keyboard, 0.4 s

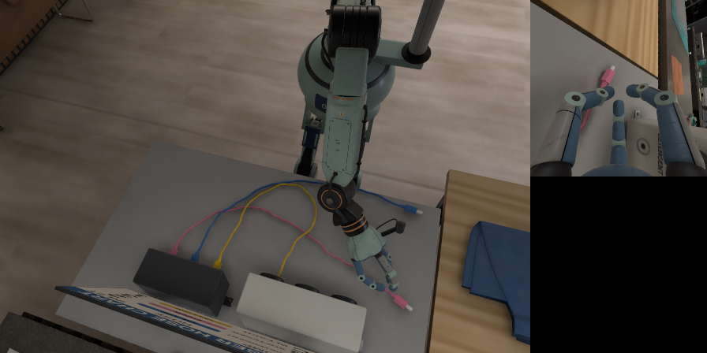R 225 951 266, 46 57 -68, -57 -40 -72, 18, tips 0 -16 146, 18 11 146, -13 8 146. Base. Camera 1864, -6 85 52, 100 7 0

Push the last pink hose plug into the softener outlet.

> d13 f23 s8 q9 x1
